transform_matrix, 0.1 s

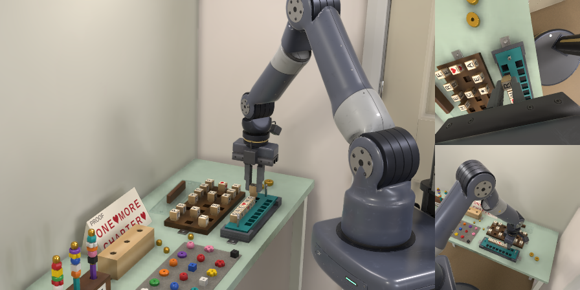R 114 -447 71, 1 0 -100, -67 75 0, 19. Base. Camera 940 1095 836, -40 -85 -35, -91 42 2
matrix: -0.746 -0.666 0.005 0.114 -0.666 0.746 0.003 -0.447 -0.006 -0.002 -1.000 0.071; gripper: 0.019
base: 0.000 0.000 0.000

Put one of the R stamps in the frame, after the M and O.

matrix: -0.746 -0.666 0.007 0.114 -0.666 0.746 0.002 -0.447 -0.006 -0.003 -1.000 0.056; gripper: 0.000
